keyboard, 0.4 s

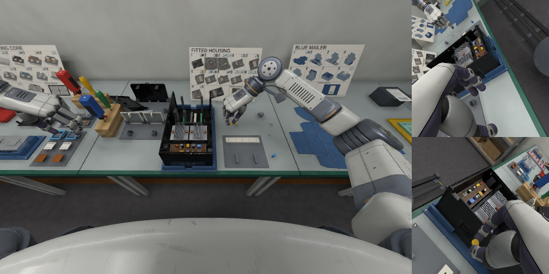R 105 432 386, -3 100 -2, -95 -4 -30, 0, tips 15 37 125, 16 59 126, 7 44 68, -10 42 60, -21 41 54. L -429 336 267, 0 100 0, -100 0 -9, 54, tips 15 -12 124, 24 -81 126, 6 -82 126, -10 -40 66, -21 -39 59. Base. Head 0 54. Camera 613, 0 81 58, 100 0 0

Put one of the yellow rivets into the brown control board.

R> a38 s26 k8 q14 l3 L> x1
